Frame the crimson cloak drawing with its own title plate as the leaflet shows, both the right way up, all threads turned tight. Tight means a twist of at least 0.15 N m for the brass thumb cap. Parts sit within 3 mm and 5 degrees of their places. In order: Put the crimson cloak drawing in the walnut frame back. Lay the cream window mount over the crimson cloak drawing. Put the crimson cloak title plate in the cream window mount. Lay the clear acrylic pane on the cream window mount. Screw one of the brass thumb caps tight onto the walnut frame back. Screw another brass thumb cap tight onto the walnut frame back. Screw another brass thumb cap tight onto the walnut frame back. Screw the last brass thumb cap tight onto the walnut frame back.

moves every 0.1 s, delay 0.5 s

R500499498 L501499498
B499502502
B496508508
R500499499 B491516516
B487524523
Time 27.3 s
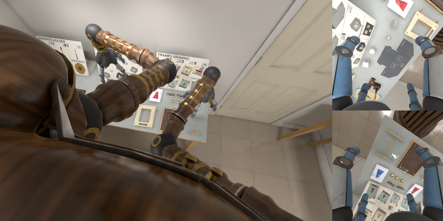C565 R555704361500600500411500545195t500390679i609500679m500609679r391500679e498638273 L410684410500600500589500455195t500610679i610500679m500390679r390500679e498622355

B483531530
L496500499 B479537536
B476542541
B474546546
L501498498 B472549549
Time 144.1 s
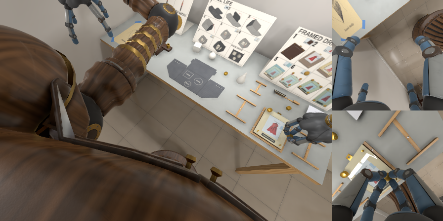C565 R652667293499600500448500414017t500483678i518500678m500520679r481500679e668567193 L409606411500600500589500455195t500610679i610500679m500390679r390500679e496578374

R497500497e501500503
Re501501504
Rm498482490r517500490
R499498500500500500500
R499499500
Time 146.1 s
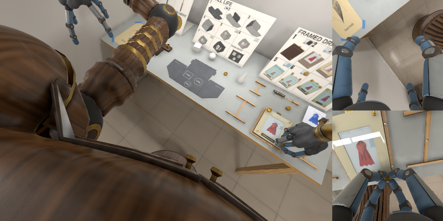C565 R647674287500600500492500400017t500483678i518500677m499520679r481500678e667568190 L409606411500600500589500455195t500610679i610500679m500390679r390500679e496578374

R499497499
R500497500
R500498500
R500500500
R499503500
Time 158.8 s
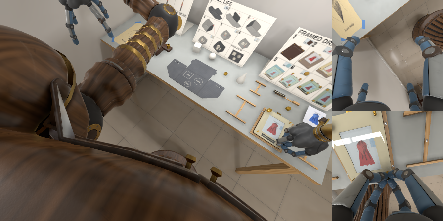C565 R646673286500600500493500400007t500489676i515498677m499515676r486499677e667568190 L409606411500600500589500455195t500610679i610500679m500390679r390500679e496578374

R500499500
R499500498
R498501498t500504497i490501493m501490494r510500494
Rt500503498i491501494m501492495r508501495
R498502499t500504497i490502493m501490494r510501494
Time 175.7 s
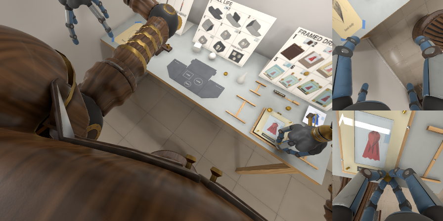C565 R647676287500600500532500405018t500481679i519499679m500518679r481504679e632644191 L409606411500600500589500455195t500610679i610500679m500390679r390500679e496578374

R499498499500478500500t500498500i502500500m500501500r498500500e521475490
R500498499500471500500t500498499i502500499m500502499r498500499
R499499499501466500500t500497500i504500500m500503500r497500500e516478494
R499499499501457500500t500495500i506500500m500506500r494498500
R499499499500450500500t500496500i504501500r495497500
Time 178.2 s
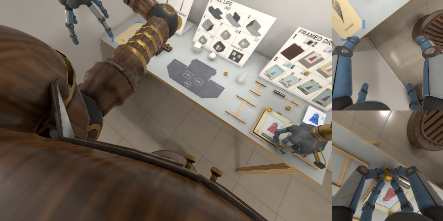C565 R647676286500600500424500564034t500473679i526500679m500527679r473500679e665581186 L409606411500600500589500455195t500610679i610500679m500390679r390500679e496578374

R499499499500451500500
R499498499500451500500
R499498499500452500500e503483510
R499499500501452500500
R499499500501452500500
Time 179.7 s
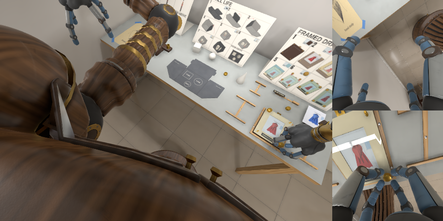C565 R647676286500600500482500402034t500473679i526500679m500526679r473500679e668560194 L409606411500600500589500455195t500610679i610500679m500390679r390500679e496578374

R499499499500539500500t500501499i495500500m500494500r501500499
R500499499500546500500t500503498i497500499m500496498r504499498
R499500499500547500500t500508495i492500495m500491494r510499494e499515496
R499499500500547499500t500512494i488501492m499487491r516498491
R499499500500547499500t500513494i486501492m499485491r518498491
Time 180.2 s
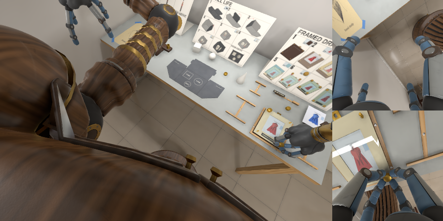C565 R647677287500600500464500407020t500480680i521500679m500520680r480501680e668562194 L409606411500600500589500455195t500610679i610500679m500390679r390500679e496578374

R499499499500547500500t500512494
R499499499500548500500r516498492
R499498499500549500500e497519498
R499499499500549500500
R499499500499549500500
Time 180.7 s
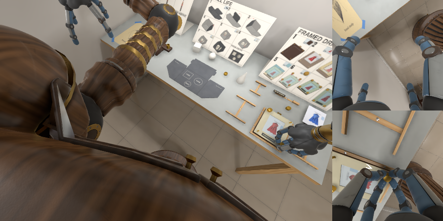C565 R647676287500600500405500469018t500482679i519500678m501519679r481501679e667570190 L409606411500600500589500455195t500610679i610500679m500390679r390500679e496578374

R499499500499549500500e497519500
R499499500500549500500m497484492r515496492
R499498500500550500500
R499499499500550500500e494523499
R499499499500549500500
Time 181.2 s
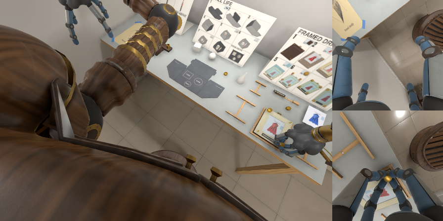C565 R647676287500600500419500558018t500482679i519500679m501519679r482502679e665581186 L409606411500600500589500455195t500610679i610500679m500390679r390500679e496578374

R499499499500549500500i485501492r515496492
R499499500500549500500e493522500
R499499499500549500500
R499498499500550500500
R499498499500550500500
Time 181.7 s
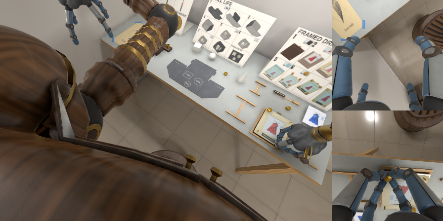C565 R647676286500600500509500600018t500482679i519500679m501519679r482502679e661593184 L409606411500600500589500455195t500610679i610500679m500390679r390500679e496578374

R499499499500549500500e489526503
R499499499500550500500i485502492m496485492r515496492
R499499500500551500500r516493491
R500499500500552500500m494485492r512492493e486528507
R499499500499552500500m497485492r512496494
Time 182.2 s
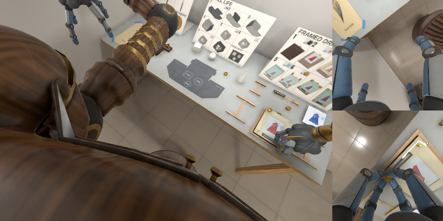C565 R647676286500600500586500551018t500481679i519500679m501519679r481502679e655608182 L409606411500600500589500455195t500610679i610500679m500390679r390500679e496578374

R499499499499552499500
R498499499500552499500i484498491m500485492r513498493e480530509
R499499499500552499500
R499499499499553499500e479530514
R499499500499544499500
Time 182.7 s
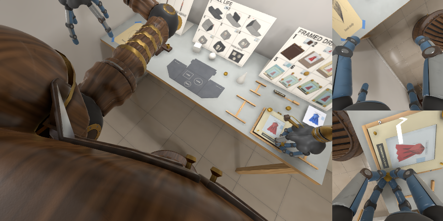C565 R647676287499600500594501466018t500481680i520502679m498518679r482499679e647623184 L409605411500600500589500455195t500610679i610500679m500390679r390500679e496578374

R499499500499522499500
R499499499i484497491m501486492r513498493
hold
hold
R500498499500498500500t500507496i491498495m500492495r507499496e508492499
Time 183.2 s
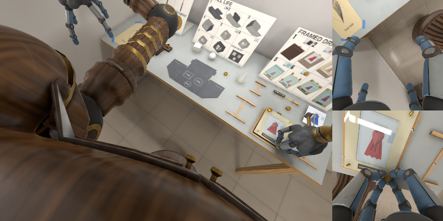C565 R647676287499600501527501404018t500481680i520501679m499518679r482500679e635640188 L409606411500600500589500455195t500610679i610500679m500390679r390500679e496578374

R500498499500495500500t500501500i499500500m500499500r501500500e514484496
R499498499500486499500t500499500i501500500m500501500r499500500e520476494
R499498499500475499500t500499500i502500500m500501500r499500500
R499498499500470500500t500498499i502500499m500502499r498500499e517478496
R499498499500464501500t500498499i502500499m500503499r498501499
R500499499500455500500t500494499i507499499m501507499r493501499e519472496
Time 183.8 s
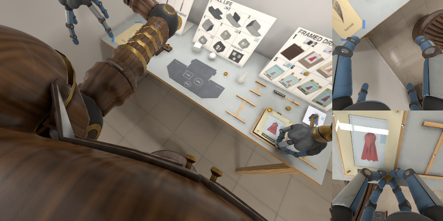C565 R647676287499600501524501403019t500480680i520501679m499519679r482500679e637638187 L409606411500600500589500455195t500610679i610500679m500390679r390500679e496578374

R499499500500450500500t500495500i505499500m501506500
R499499500500449501500i503499500e519469498
R499499499500449501500t500500499r498500501
R499499499500450500500t500501499i499499500
R499499499501450500500e514471501
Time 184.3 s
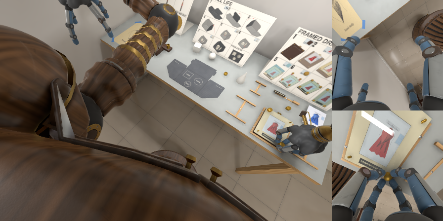C565 R647676287500600500578500437028t500476679i524501679m499523678r478500678e646624184 L409606411500600500589500455195t500610679i610500679m500390679r390500679e496578374

R500499499500449501500
R500498499500449501500
R499499500500451501500e512474504
R498499500500452500500
R499498500500452500500
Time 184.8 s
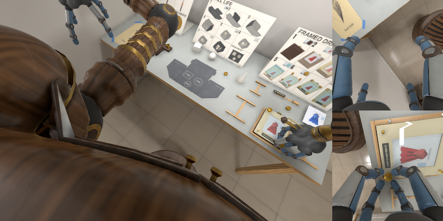C565 R647676287500600500598500520034t500473678i527500679m500527679r473500679e655608183 L409606411500600500589500455195t500610679i610500679m500390679r390500679e496578374

R499499499500451501500
R500499499501451500500e508476505
R499499499501453500500
R499498499500455500500
R499499500500456500500e503492506
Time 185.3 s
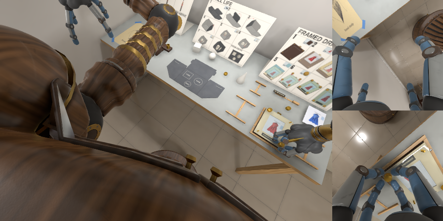C565 R647676287500600499540500592034t500473678i527500679m500527679r473500679e661594184 L409606411500600500589500455195t500610679i610500679m500390679r390500679e496578374

R499499500500455500500
R499499499500453500500
R499499499500452500500
R499499500500452500500
R500499500500452500500
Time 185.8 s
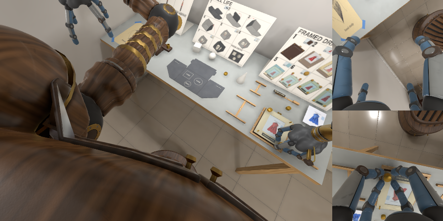C565 R647676286500600500453500588034t500473678i527500679m500527679r473500679e664583186 L409605411500600500589500455195t500610679i610500679m500390679r390500679e496578374

R499499499500452500500e505479510
R499499499500451500500
R499498500500451500500
R499498499500452500500
R499499499500452500500
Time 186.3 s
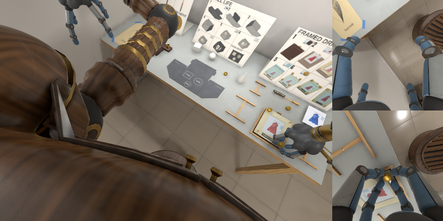C565 R647676287500600500401500517034t500473678i527500679m500527679r473500679e666574189 L409606411500600500589500455195t500610679i610500679m500390679r390500679e496578374

R499499499500452500500e503485509
R499499500501452500500
R499499500501459500500
R499499499500478500500
hold
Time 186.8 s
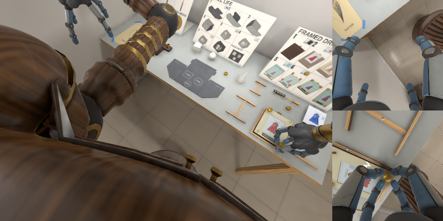C565 R647676286500600500428500431034t500473678i527500679m500527679r473500679e668564193 L409605411500600500589500455195t500610679i610500679m500390679r390500679e496578374

hold
Rt500501500i499500500m500499500r502500499
R499499499500502500500t500504500i495500500m500495500r506500499
R499500499500504500500r505500500
R499500500500508500500t500504500i495500500m500495500r504500500
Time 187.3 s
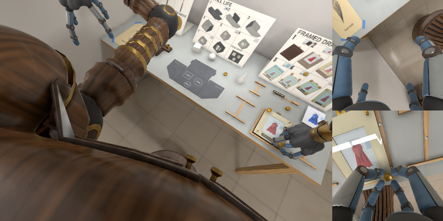C565 R647677287500600500485500401034t500473678i527500679m500527679r473500679e668560195 L409607411500600500589500455195t500610679i610500679m500390679r390500679e496578374

R499499500500523500500t500504500i495500500m500495500r505500500e500507502
R499499499500539500500t500504500i495500500m500495500r505500500
R499499499500546500500t500499500i494500500m500495500r505500500
R499499499500547500500t500499500i500500499m500494500r500500499
R499499499500547500500t500504498i494501497m500495497r506499497e499514497
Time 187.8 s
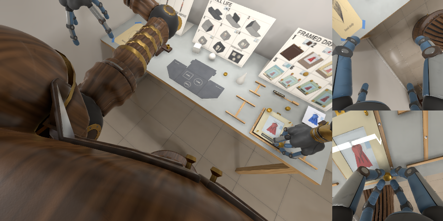C565 R647677286500600500481500402027t500477678i523500679m500523679r477500679e668561195 L409607411500600500589500455195t500610679i610500679m500390679r390500679e496578374

R499499500500547499500t500509496i489501494m500491494r512499494
R500499500500547499500t500513494i484501491m499486491r517498491
R499499500500548500500t500511495i485500492r517498491
R499499499500549500500
R499498499500549500500r516497491e497517498
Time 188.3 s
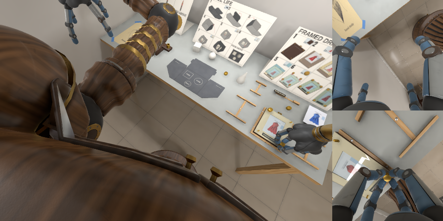C565 R647675286500600500418500443021t500477679i520499680m500518680r479501680e667567191 L409605411500600500589500455195t500610679i610500679m500390679r390500679e496577374

R499499499500549500500
R500499499500549500500
R500499499499549500500
R500499499499549500500m498485491r516496491e496520500
R500499499500550500500
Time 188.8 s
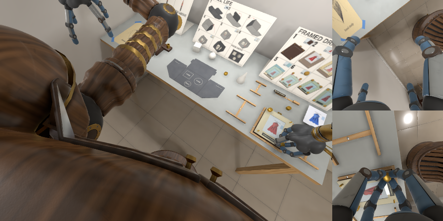C565 R647676287500600500405500531018t500480679i518500679m500518679r480502679e665577187 L409605411500600500589500455195t500610679i610500679m500390679r390500679e496577374

R499498499500550499500
R499498498500549499500
R500499498500549500500e492523499
R500499499500549500500
R499499499500549500500
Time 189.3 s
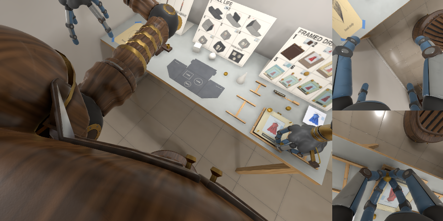C565 R647676287500600500478500598018t500481679i518500679m500518679r481502679e662590184 L409606411500600500589500455195t500610679i610500679m500390679r390500679e496578374

R499499499500549500500e490525501
R499499499500549500500i486499493m497486492
R500498499500550499500
R499498499500551499500e488527504
R499499499500552500500
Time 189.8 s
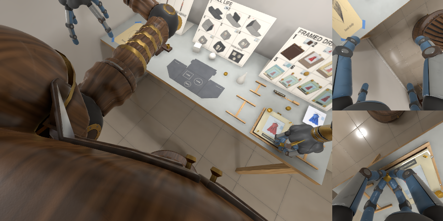C565 R647676287500600500559500581018t500480679i518500679m500518678r481501679e657604182 L409606411500600500589500455195t500610679i610500679m500390679r390500679e496578374

R499499499500552500500e484529507
R499499500499552499500
R499499500499551499500r516495491e483529510
R498499500500552500500
R498499500500553499500e479531512
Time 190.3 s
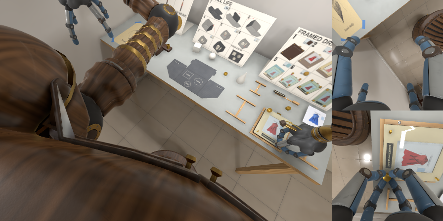C565 R647676286500600500600500498019t500480679i518500679m500518678r481501679e649619182 L409606411500600500589500455195t500610679i610500679m500390679r390500679e496578374

R499499500499543499500
R499499500499522499500
hold
hold
R499498499500498500500t500509495i490499494m499489494r514497493e507492499
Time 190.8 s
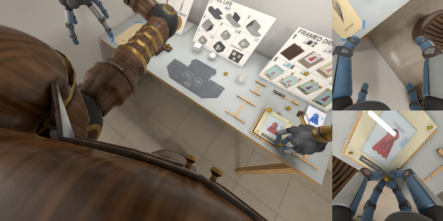C565 R647676287499600501543501410019t500480679i518500679m499518678r480500679e638636187 L409606411500600500589500455195t500610679i610500679m500390679r390500679e496578374

R499497500500495500500t500503498i496500498m499496498r505499497e514484496
R499497500500485500500t500499500i501500500m500501500r499500500e520476494
R499498499500475500500t500499500m500501500
R499498499500471500500t500498500i502499500m501502500r499501500e516478495
R499498499500464500500t500498500i502499500m500502500r498501500
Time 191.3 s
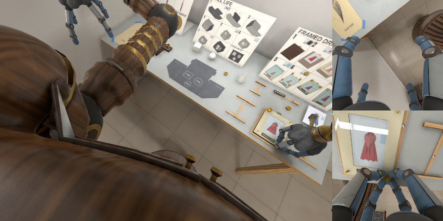C565 R647676287500600500525500403019t500480679i518500679m499518678r480500679e636638188 L409606411500600500589500455195t500610679i610500679m500390679r390500679e496578374

R499499499500456501500t500495499i506499499m500505499r495501499
R500499500501451501500i507499499m501506500r495500499e518471496
R500499500501449501500t500498500
R499499499500449500500i503500500e517470499
R499499499500449500500
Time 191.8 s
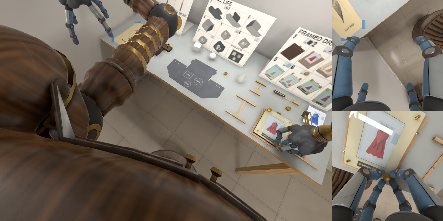C565 R647676287500600500561500421024t500477679i521500679m499520679r478500680e645626184 L409606411500600500589500455195t500610679i610500679m500390679r390500679e496578374

R499499499500449501500r500499500e514472501
R500499500501450501500i499500500
R500499500501450500500e512473503
R499498499500451500500
R499498499500451500500
